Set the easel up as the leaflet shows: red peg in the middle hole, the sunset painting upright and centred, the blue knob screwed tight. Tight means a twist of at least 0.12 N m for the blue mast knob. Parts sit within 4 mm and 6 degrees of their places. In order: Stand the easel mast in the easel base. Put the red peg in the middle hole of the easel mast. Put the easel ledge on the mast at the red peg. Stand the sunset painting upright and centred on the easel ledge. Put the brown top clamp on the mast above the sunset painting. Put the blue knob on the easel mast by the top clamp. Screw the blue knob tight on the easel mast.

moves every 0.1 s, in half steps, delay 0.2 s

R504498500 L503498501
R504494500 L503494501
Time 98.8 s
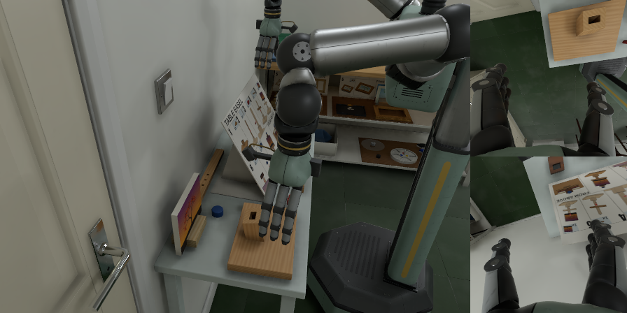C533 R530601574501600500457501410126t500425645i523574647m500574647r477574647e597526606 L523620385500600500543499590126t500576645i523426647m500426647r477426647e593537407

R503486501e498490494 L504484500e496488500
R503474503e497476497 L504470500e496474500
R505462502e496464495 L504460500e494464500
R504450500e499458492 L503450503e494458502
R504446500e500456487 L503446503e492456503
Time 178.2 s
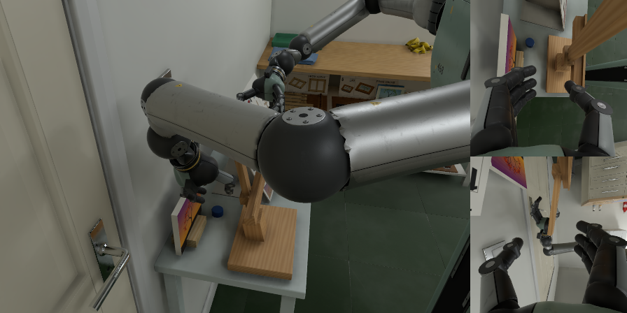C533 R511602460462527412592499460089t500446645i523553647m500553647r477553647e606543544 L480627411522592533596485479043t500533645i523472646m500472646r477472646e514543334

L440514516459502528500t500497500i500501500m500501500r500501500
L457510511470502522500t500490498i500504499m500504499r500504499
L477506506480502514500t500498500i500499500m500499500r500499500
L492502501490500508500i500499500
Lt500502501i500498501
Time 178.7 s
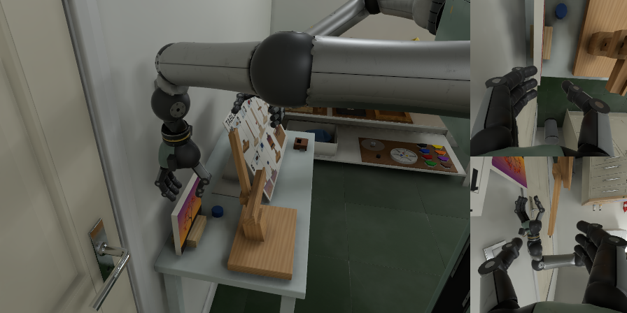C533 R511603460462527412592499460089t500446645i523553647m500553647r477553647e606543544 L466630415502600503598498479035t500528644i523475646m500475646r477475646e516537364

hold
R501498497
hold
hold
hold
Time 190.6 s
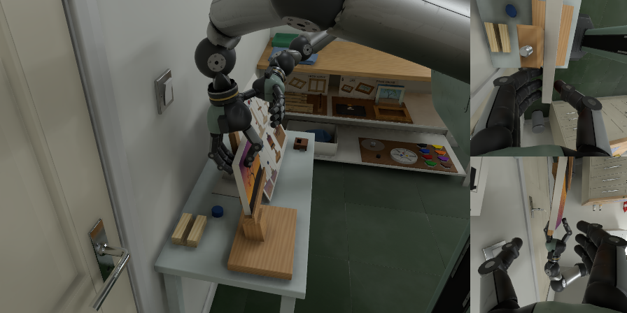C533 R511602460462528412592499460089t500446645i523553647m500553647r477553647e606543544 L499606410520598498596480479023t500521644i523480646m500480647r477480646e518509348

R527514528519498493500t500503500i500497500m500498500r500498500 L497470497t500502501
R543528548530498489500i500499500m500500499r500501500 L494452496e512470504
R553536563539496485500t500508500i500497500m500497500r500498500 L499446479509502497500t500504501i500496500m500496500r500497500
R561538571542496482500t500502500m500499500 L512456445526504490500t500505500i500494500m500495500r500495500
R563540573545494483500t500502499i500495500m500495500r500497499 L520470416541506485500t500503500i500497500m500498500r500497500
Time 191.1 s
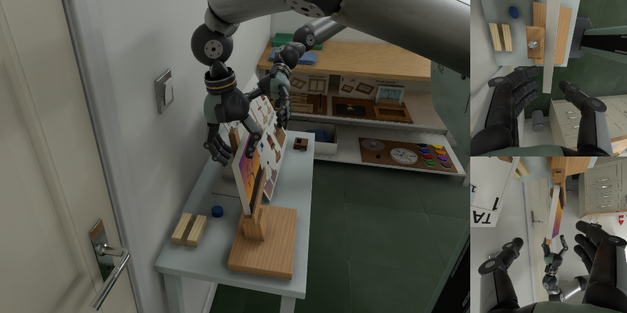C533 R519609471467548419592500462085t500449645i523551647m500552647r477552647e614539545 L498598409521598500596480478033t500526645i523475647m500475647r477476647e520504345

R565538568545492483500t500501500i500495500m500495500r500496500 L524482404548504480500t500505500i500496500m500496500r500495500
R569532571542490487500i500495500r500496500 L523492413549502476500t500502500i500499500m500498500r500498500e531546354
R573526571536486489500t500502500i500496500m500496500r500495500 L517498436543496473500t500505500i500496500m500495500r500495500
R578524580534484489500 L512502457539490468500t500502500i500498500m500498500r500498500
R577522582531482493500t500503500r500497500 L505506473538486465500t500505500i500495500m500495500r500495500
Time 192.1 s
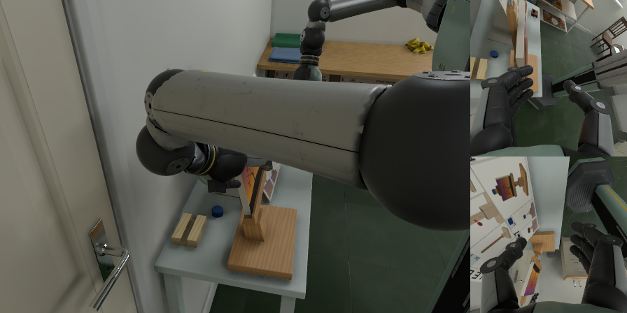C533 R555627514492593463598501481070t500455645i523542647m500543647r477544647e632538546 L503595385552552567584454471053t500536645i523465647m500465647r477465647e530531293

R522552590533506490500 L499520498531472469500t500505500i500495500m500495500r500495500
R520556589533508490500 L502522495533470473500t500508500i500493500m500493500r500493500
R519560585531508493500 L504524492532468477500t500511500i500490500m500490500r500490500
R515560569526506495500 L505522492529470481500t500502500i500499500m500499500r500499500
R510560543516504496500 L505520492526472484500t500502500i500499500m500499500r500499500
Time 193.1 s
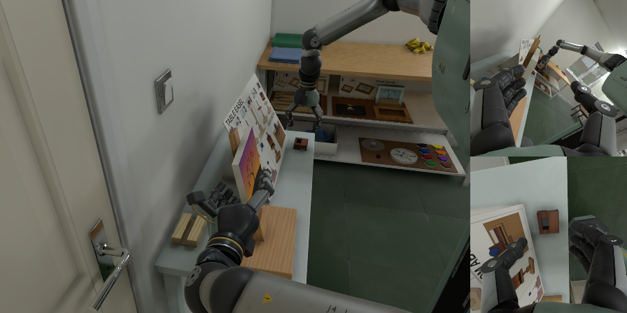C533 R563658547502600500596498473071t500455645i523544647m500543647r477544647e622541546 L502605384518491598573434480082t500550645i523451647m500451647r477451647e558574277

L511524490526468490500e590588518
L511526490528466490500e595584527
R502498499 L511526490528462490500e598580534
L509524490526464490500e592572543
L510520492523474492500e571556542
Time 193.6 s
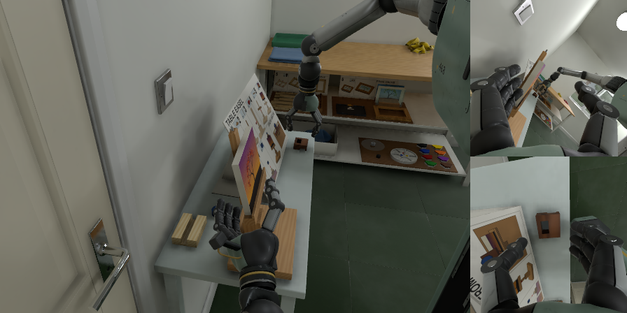C533 R563660546501600500596499473071t500455645i523544647m500543647r477544647e621542546 L504611381486468594572432487090t500554645i523447647m500447647r477448647e582596282

L507512495513484495500e544536533
L503506497508492497500
hold
hold
hold
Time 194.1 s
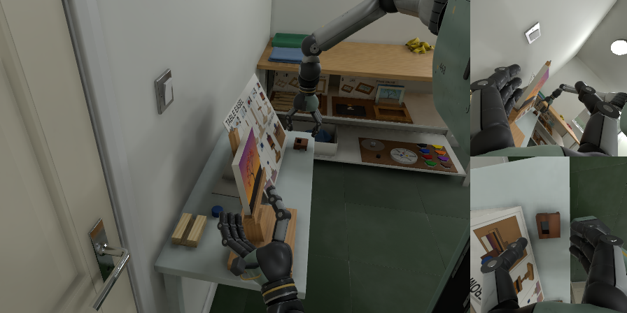C533 R563661547501600500596499473071t500455645i523544647m500543647r477544647e620542546 L504614380472459586570430489090t500555645i523447647m500447647r477448647e594604289

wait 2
R502504499
R502512499t500501500i500498500m500498500r500498500
R502524499503500501500t500500499i500499500m500499500r500499500
R504534500t500505500i500497500m500497500r500497500
R504538500t500501500i500499500m500499500r500499500
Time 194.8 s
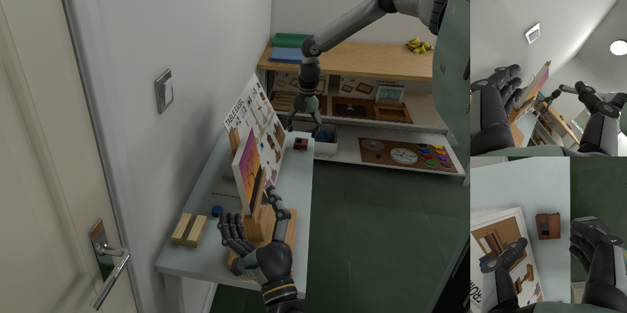C533 R563664547501600500596499473070t500455645i523543647m500543647r477543647e619543546 L505614380472458587570430489090t500555645i523447647m500447647r477448647e594604288

R502536499
R499530498t500507500i500496500m500496500r500496500
R502526499t500501500i500499500m500499500r500499500
R502518499t500503500i500498500m500498500r500498500
R504510499t500499500m500501500
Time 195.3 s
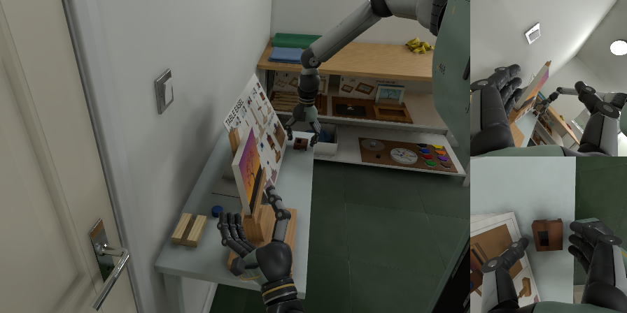C533 R563673547501600501596499473064t500459645i523541647m500540647r477540647e614546545 L504614380472459587570430489090t500555645i523447647m500447647r477448647e594604288

hold
hold
hold
Rt500504500i500497500m500496500r500496500
Rt500507500i500493500m500493500r500493500
Rt500510500i500490500m500490500r500490500
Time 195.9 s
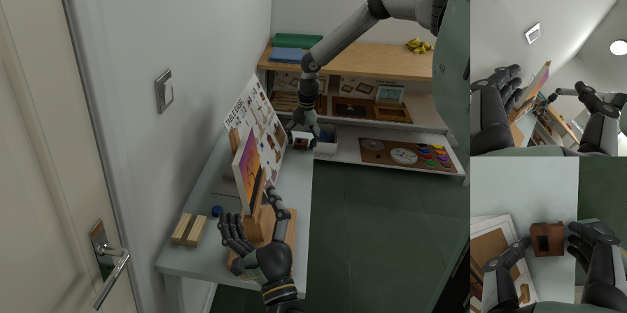C533 R563675547501600501596499473063t500459645i523540647m500540647r477539647e613547545 L505614380472459587570430489090t500555645i523447647m500447647r477448647e594604288

Rt500503500i500498500m500499500r500498500
Rt500510498i500495499m500495499r500495499
Rt500501500i500498500m500498500r500499500
Ri500495500m500495500r500499500
Rt500506499i500497500m500498500r500497500
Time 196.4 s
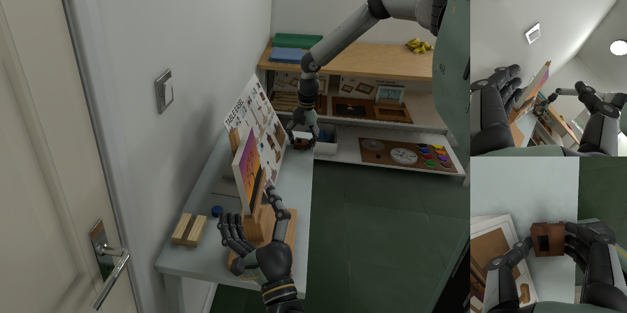C533 R563675547501600501596499473048t500467645i523533646m500533646r477533647e613547545 L504614380472459587570430489090t500555645i523447647m500447647r477448647e594604288

Rt500515497i500494499m500495499r500493499
Rt500521494i500492498m500493498r500490498
Rt500518495r500491498
R502494499i500491498m500491498r500490498
R501484497t500515496
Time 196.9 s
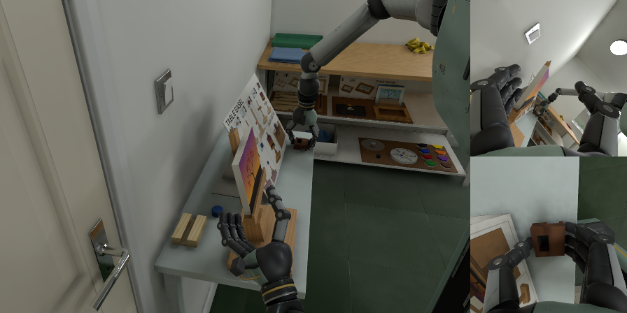C533 R563675547501600501596499473046t500469645i523532647m500532646r477532647e613547545 L504614380472459587570430489090t500555645i523447647m500447647r477448647e594604288

R501466497t500514497i500492499m500492499
R502446499r500491499
R502422499
R501402497t500514497m500493499
R493394492498504501500t500513497r500492498
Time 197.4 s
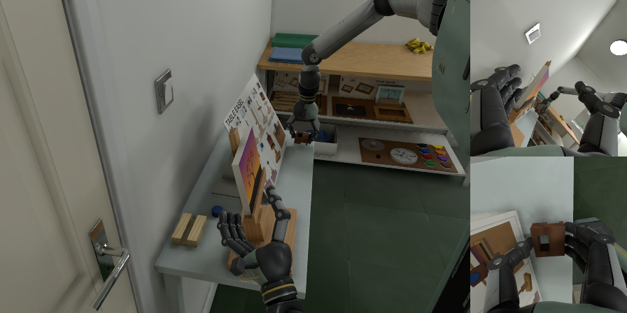C533 R563661547500600501596500473046t500468645i523532647m500532647r477532647e620543546 L504614380472458587571430489090t500555645i523447647m500447647r477448647e594604288

R480394482494510500500i500493499
R460406466487518499500
R438424453482526496500
R426442444478532498500
R420448438476536498500
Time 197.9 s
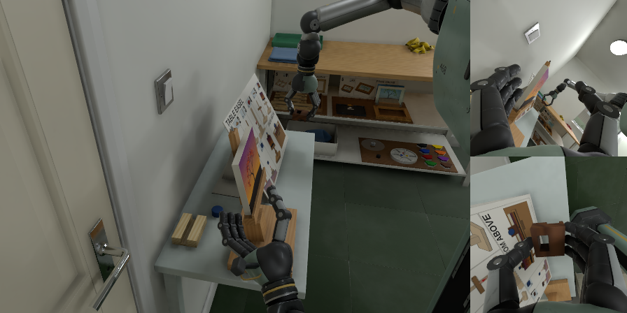C533 R553637539500600491591496458046t500468645i523532647m500532647r477532647e623539546 L505614380472458587571430489090t500555645i523447647m500447647r477448647e594604289

R423450437476534498500
R427448435478532498500
R432446431477528496500
R438444425475522496500e447484490
R445442420475516494500 Le498500501
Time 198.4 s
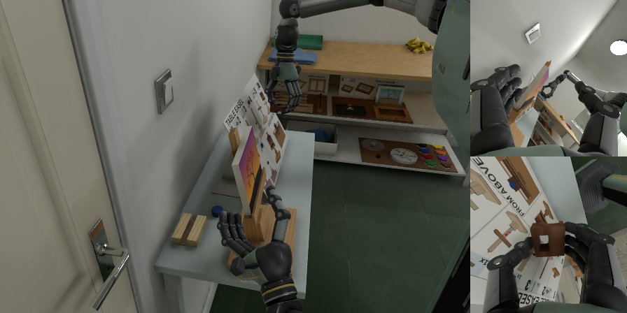C533 R534625523497596472575484436046t500468645i523532647m500532647r477532647e607537544 L505614380472458587570430489090t500555645i523447647m500447647r477448647e594604288

R455444419476508492500e446486488
R466442413475500490500e444474482
R473438410476494492500e451460482
R479440408478492491500e449468478
R481442407479488491500e446466475
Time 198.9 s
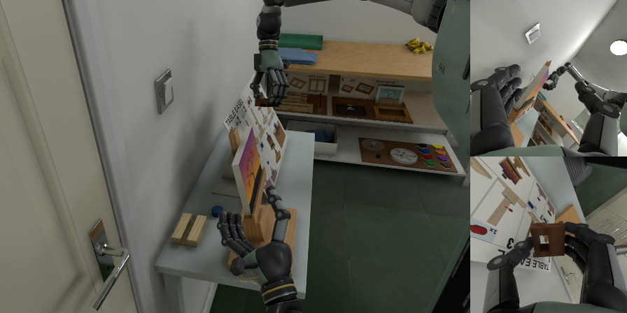C533 R521607497503586449570462439046t500468645i523532647m500532647r477532647e594530540 L504614380472458587570430489090t500555645i523447647m500447647r477448647e594604288

R477444404485484493500e436464464 L502498499
R475448403493482494500e428468456
R471452400501478497500e424454445
R468454397509476501500
R466456395518474502500e415440414
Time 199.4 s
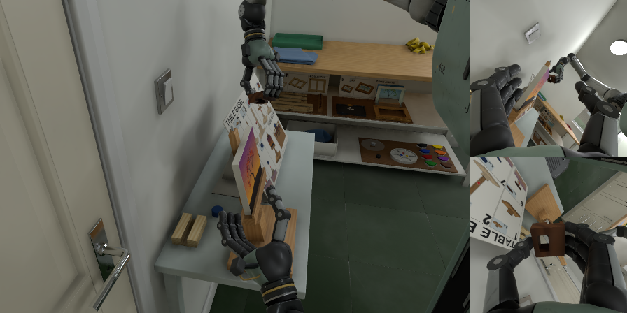C533 R514595474515582444575454453046t500468645i523532647m500532647r477532647e577520531 L504614380472458587570430489090t500555645i523447647m500447647r477448647e594604288

R463462394525470504500e412428390
R462466397529468509500e415428369
R461468395531468510500e427430350
R461470395533468509500e440430326
R461468395533466509500e454442306
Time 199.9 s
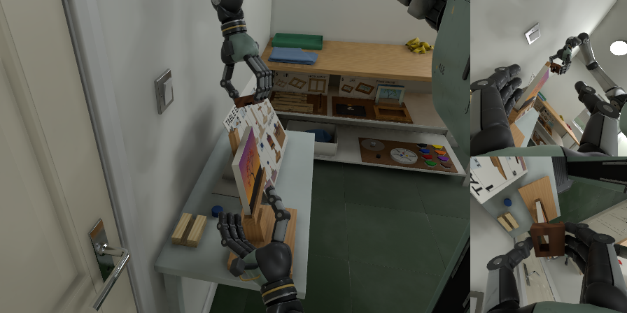C533 R503585446524592470588467467046t500468645i523532647m500532647r477532647e555502500 L504614379472458586570430489090t500555645i523447647m500447647r477448647e594604288

R470480409529470509500
R484506433522480507500
R494520462513488506500
R503520490
R505514502
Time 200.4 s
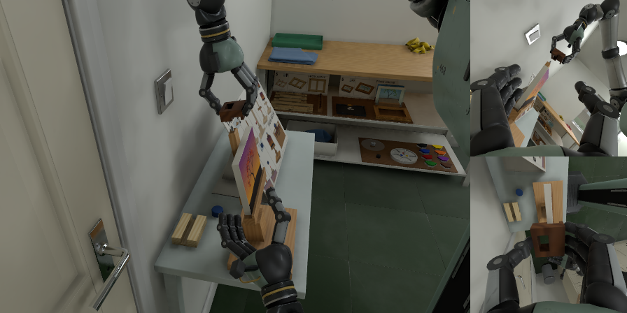C533 R496584425522598498596478481046t500468645i523532647m500532647r477532647e547494463 L504614379472458586570430489090t500555645i523447647m500447647r477448647e594604288

hold
R504500499500500500500
hold
hold
hold
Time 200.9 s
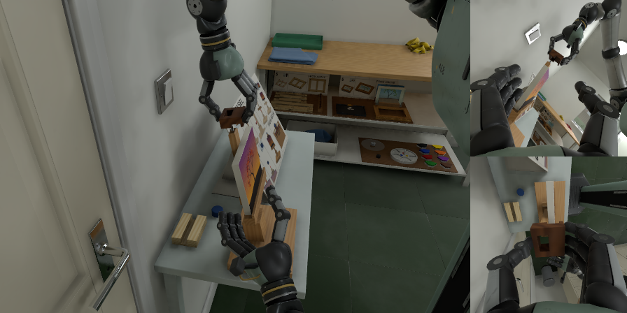C533 R496586425522598498596478482046t500468645i523532647m500532647r477532647e547495463 L504614379472458586570430489090t500555645i523447647m500447647r477448647e594604288

R505498507
R505498509
R505498507
hold
hold
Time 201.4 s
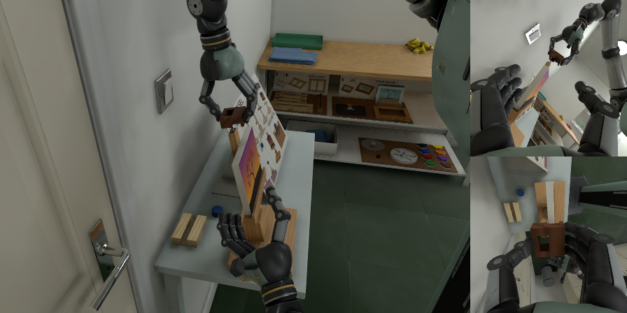C533 R496586426522598498596478482046t500468645i523532647m500532647r477532647e547495464 L504614379472458586570430489090t500555645i523447647m500447647r477448647e594604288

hold
R503500503
R503502503
R505506502
R504508500499502498500
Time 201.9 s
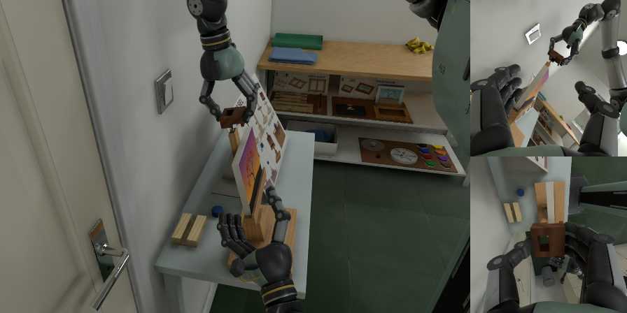C533 R496586426522598498596478482046t500468645i523532647m500532647r477532647e547495464 L504614379472458586570430489090t500555645i523447647m500447647r477448647e594604288

R504510500
R504510500500502500500
R505510502
R505508502
R505510502
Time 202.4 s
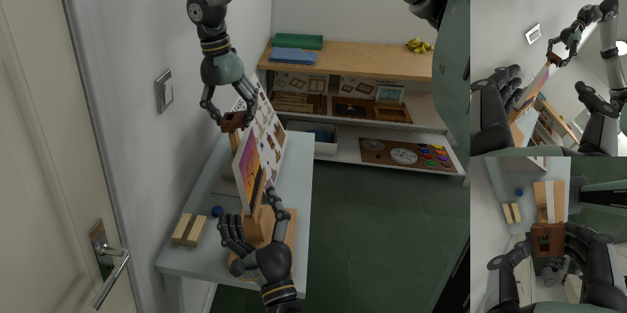C533 R496589426522597498596478480046t500468645i523532647m500532647r477532647e546497464 L504614379472458586570430489090t500555645i523447647m500447647r477448647e594604288

R507510502
R507508502
R505508502
R505508502
R504508500
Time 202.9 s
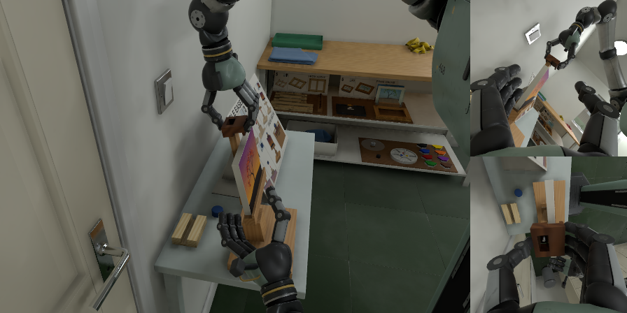C533 R497592426522597498596478480046t500468645i523532647m500532647r477532647e545499466 L504614379472458586570430489090t500555645i523447647m500447647r477448647e594604288

R504506500
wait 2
R503498503
hold
R503500503
R505506502
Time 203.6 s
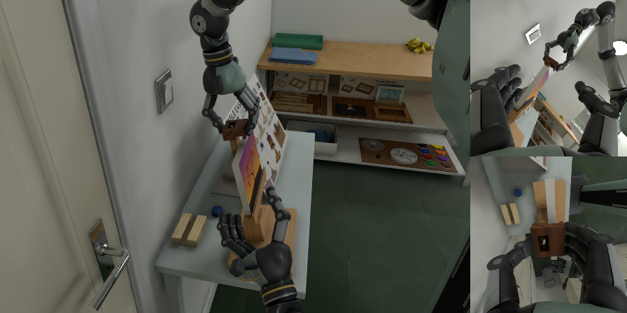C533 R497593426522597498596478480046t500468645i523532647m500532647r477532647e545500466 L504614379472458586570430489090t500555645i523447647m500447647r477448647e594604288

R507512502
R508522499
R508528499
R509528501
R507520502
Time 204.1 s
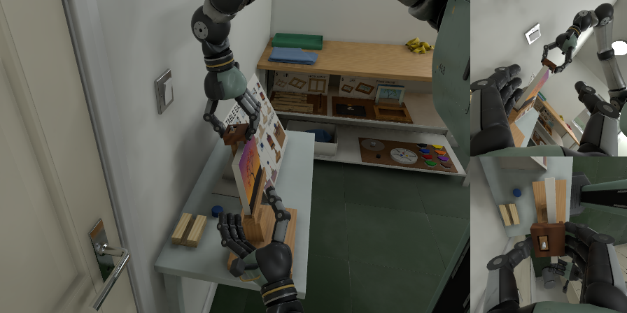C533 R498598425522597498596478481046t500468645i523532647m500532647r477532647e544502467 L504614379472458586570430489090t500555645i523447647m500447647r477448647e594604288

R507512502
R504506500
hold
hold
hold
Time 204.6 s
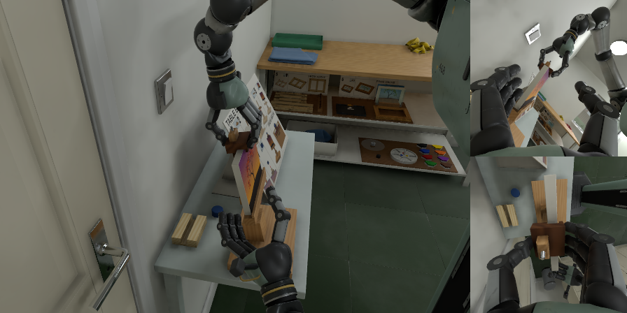C533 R499602425522597498596478481046t500468645i523532647m500532647r477532647e543504468 L504614379472458586570430489090t500555645i523447647m500447647r477448647e594604288

R503498503
R503498503500502500500t500508498i500495499m500496499r500495499
Rt500502500i500499500m500499500r500499500
Rt500499500i500501500m500501500r500501500
hold
Rt500499500i500501500m500501500r500501500
Ri500501500m500501500r500501500
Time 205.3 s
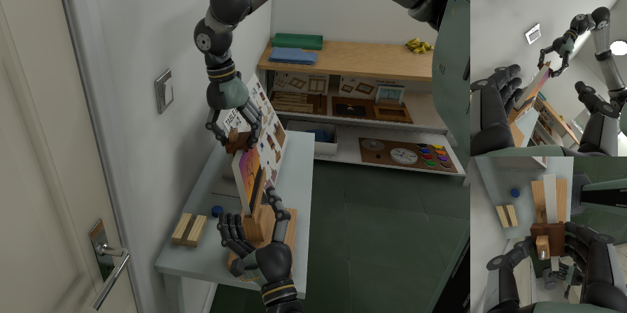C533 R499602425522597498595478480050t500466645i523534647m500534647r477534647e543504468 L504614379472458586570430489090t500555645i523447647m500447647r477448647e594604288

Rt500496500i500504500m500504500r500504500
Rt500491500i500507500m500507500r500507500
R503496501i500507500m500507500r500507500
R501488502
R499474503m500502500r500502500
R495456504
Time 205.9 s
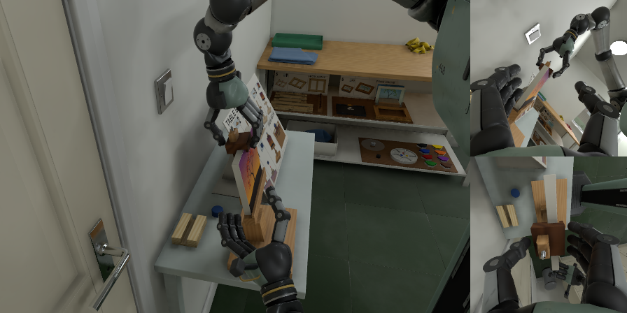C533 R499601425522597498595478480064t500459645i523540647m500540647r477540647e543504468 L504614379472458586570430489090t500555645i523447647m500447647r477448647e594604288

R492442503
R491436503
R492442503
R494456502
R497474503
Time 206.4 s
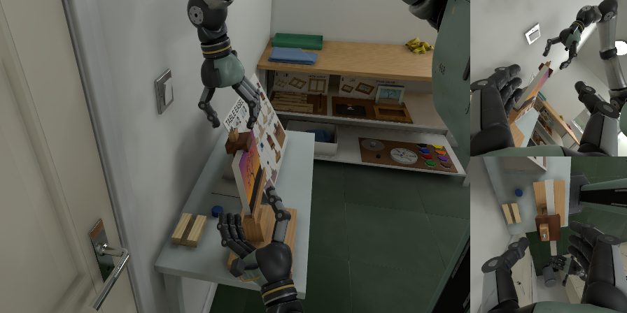C533 R496586426522597497595478480066t500457645i523541647m500541647r477541647e546497464 L504614379472458586570430489090t500555645i523447647m500447647r477448647e594604288

hold
R503496503
hold
hold
hold
hold
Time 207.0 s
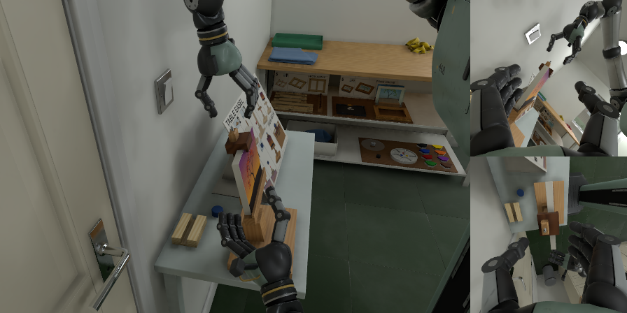C533 R495583426522597498595478480066t500457645i523541647m500541647r477541647e547495462 L504614379472458586570430489090t500555645i523447647m500447647r477448647e594604288

R504500500
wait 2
R503498501
Rt500497501i500506501m500503501r500506501
Rt500488503i500523500m500512502r500523500
Rt500478503i500542494m500522502r500542495
Rt500474500i500548487m500527499r500548487
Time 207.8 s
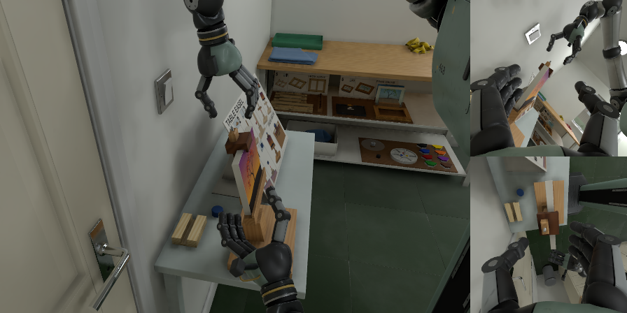C533 R495583425522597498595478480072t500454646i523548648m500544648r477547648e547495462 L504614379472458586570430489090t500555645i523447647m500447647r477448647e594604288

Rt500478498i500533488m500523498r500533488
Ri500519489r500519489
Rt500492498i500511492m500506499r500511492
Rt500495498i500509493r500509493
Rt500498499m500499500
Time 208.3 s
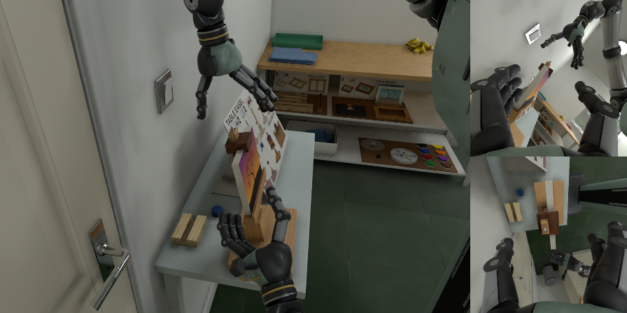C533 R495583425522597498595478480126t500426646i523598633m500574647r477598633e547495462 L504614379472458586570430489090t500555645i523447647m500447647r477448647e594604288

R500500504499494503500t500501499m500497500
R493504511500488506500t500505502i500500501m500491503r500501500
R482508520502476512500t500501500i500501499m500499500r500501499
R470512528504464518500t500504499m500498499
R463514533504458522500t500506499m500496498
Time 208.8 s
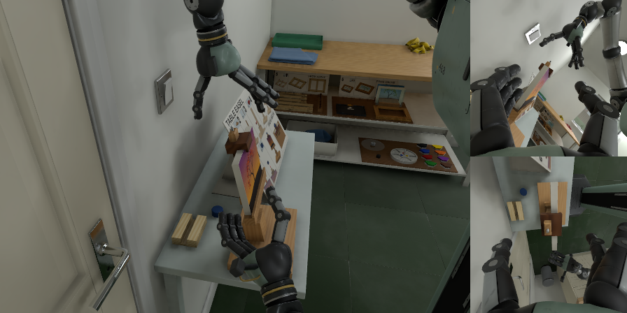C533 R492584427518598500598482489123t500428646i523602629m500569648r477603629e547495462 L504614379472458586570430489090t500555645i523447647m500447647r477448647e594604288

R459518534505454524500t500509499m500492499
R457524533503454526500t500510500m500490500
R455530529502454529500t500509500m500490500e499508537
R455548517500456530500t500507500m500489500e490528542
R455568500498458529500t500506500m500489500e482550543
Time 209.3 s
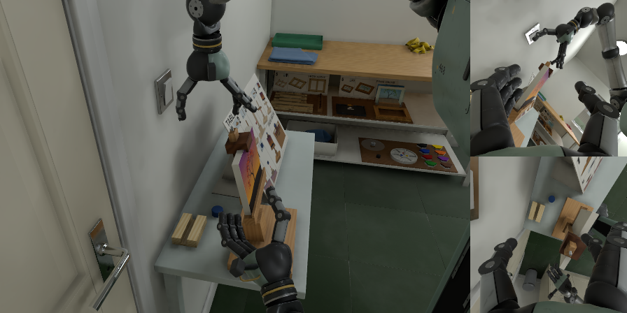C533 R480591436494600506595504531102t500439645i523599632m500559647r477599632e548494468 L504614379472458586570430489090t500555645i523447647m500447647r477448647e594604288

R466588495496466523500t500506500m500489500e475562537
R482600498494480513500t500506500m500489500e474574533
R503608508496488501500t500507500m500489500e476580526
R518610519498494494500t500508500m500489500e477584519
R524604525498498490500t500509500m500495500e483582517
